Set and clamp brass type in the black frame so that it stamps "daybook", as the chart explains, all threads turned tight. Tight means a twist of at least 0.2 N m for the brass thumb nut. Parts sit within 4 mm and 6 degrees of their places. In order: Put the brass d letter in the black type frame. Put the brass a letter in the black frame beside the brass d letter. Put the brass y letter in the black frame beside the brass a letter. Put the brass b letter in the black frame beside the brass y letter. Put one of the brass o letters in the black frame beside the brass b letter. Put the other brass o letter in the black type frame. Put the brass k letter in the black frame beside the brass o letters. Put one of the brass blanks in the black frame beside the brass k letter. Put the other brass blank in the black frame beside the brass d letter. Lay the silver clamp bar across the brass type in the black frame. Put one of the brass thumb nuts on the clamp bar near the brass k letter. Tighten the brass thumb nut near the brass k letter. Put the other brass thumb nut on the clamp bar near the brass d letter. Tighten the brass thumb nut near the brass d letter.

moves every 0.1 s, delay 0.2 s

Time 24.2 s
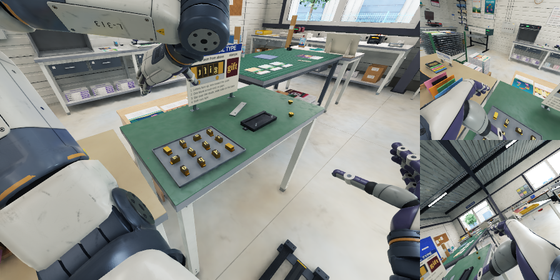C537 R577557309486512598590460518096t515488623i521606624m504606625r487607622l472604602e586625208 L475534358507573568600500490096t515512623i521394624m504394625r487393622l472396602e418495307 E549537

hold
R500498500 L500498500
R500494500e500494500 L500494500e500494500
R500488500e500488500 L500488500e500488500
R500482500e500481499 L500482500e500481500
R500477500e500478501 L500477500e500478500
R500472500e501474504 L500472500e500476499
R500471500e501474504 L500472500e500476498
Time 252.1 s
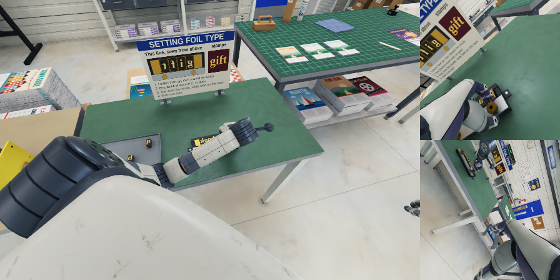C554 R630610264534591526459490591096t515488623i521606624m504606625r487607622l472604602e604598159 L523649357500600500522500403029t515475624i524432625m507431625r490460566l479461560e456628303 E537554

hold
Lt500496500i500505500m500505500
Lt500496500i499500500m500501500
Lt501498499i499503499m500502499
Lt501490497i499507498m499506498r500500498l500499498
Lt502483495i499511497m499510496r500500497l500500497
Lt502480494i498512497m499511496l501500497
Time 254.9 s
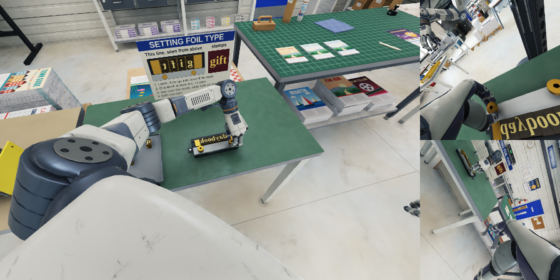C554 R630610264534591525459490591096t515488623i521606624m504606625r487607622l472604602e604598159 L523649358501600500470500595018t515470624i524437625m506437625r490458556l478458551e453595341 E537554

L500500500500514500500
hold
hold
Lt500481494i499510497m500509497
L501500500500499500500t500491498i499505499m500504499
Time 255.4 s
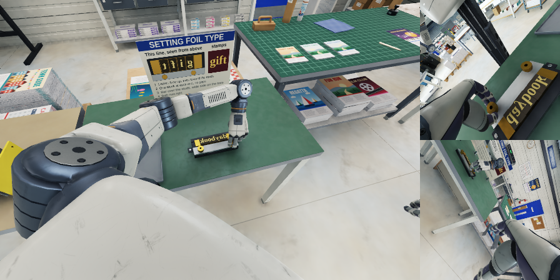C554 R630610264534591526459490591096t515488623i521606624m504606625r487607622l472604602e604598159 L523649358500600499505501600018t515470624i524437625m506436625r490457555l478458551e460593342 E537554

L501500500500496500500t500501500i499500500m500500499
L500500500500490500500t500503500i499498500m500498500
L500500500500481500500t500504500i500496500m500496500e484501500
L500500500500466500500
L499501501500452500500
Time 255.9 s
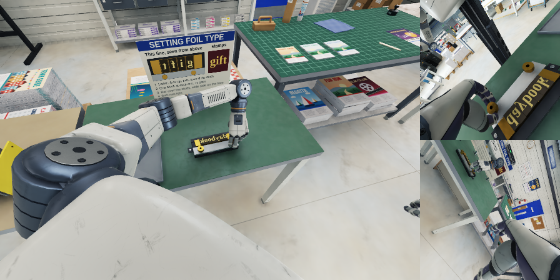C554 R630610264534591526459490591096t515488623i521606624m504606625r487607622l472604602e604598159 L523649358500600500497500600023t515473624i524434626m506434625r490457555l478458551e457594342 E537554

L498501500500444500500i500499500r500501502l500501501
L498500500500442500500t500501500r500502506l501502505
L498499499500442500500r500502504l500502504
L499499499501442500500r500501507l501502504
L500500499501442499500l500501504e458502480
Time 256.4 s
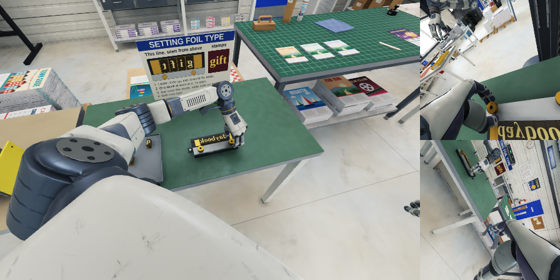C554 R630610264534591526459490591096t515488623i521606624m504606625r487607622l472604602e604598159 L523649358499600500418499558028t515475624i524432626m506432626r490459560l478460554e435597336 E537554

L501500498501442499500r500500504e471520470
L500500499500443499500r500500502l500500503e487537461
L500500499500444499500e499542460
L500500500501443500500r500500501
L501500500501442500500
